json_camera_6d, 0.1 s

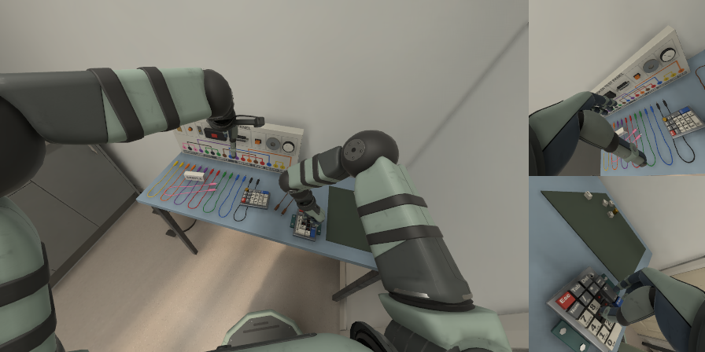R 182 174 699, -14 64 76, 94 31 -10, 19, tips 12 20 105, 12 67 107, 5 37 62, -8 34 55. L -93 -95 529, 0 68 73, 13 72 -68, 81, tips 13 10 103, 18 -89 104, 3 -89 105, -11 -90 102. Base. Camera 683, 0 -68 -73
{"right": {"position": [0.182, 0.174, 0.699], "rotation": [0.298, -0.701, 0.648, 0.945, 0.314, -0.095], "gripper": 0.019, "thumb": [0.012, 0.020, 0.105], "index": [0.012, 0.067, 0.107], "middle": [0.005, 0.037, 0.062], "ring": [-0.008, 0.034, 0.055]}, "left": {"position": [-0.093, -0.095, 0.529], "rotation": [0.992, -0.093, 0.088, 0.128, 0.725, -0.677], "gripper": 0.081, "thumb": [0.013, 0.010, 0.103], "index": [0.018, -0.089, 0.104], "middle": [0.003, -0.089, 0.105], "ring": [-0.011, -0.090, 0.102]}, "base": [0.000, 0.000, 0.000]}

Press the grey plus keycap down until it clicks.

{"right": {"position": [0.192, 0.168, 0.694], "rotation": [0.257, -0.710, 0.656, 0.957, 0.282, -0.070], "gripper": 0.016, "thumb": [0.012, 0.020, 0.105], "index": [0.012, 0.060, 0.106], "middle": [0.005, 0.037, 0.062], "ring": [-0.008, 0.034, 0.055]}, "left": {"position": [-0.092, -0.094, 0.526], "rotation": [0.992, -0.093, 0.088, 0.128, 0.728, -0.674], "gripper": 0.081, "thumb": [0.013, 0.010, 0.103], "index": [0.018, -0.089, 0.104], "middle": [0.003, -0.089, 0.105], "ring": [-0.011, -0.090, 0.102]}, "base": [0.000, 0.000, -0.001]}
